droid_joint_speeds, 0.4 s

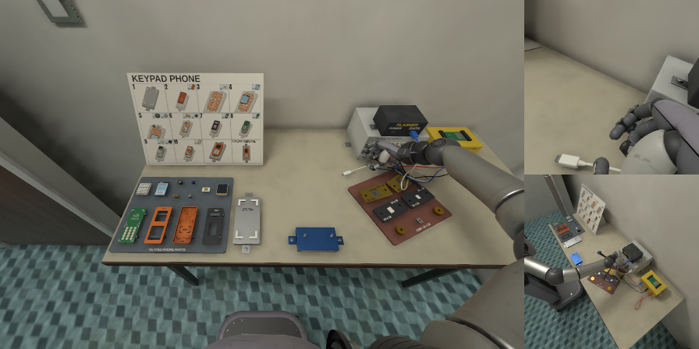R joints 98 65 60 66 -29 -42 -23, 576 -334 67, -4 54 -84, 100 6 0, 14, tips 14 21 91, 14 58 92, 5 37 62, -8 34 56. Torso joints 741. Base. Camera 125 -3 586, 61 0 -79, 0 -100 0

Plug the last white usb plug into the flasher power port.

[-0.30, -0.39, 0.15, -0.66, 0.25, -0.60, -0.62, 0.83, 0.000, 0.000, 0.000, 0.000, 0.000, 0.000, 0.000, 0.000, 0.000, 0.000, 0.000, 0.000, 0.000, 0.000, 0.000, 0.000]
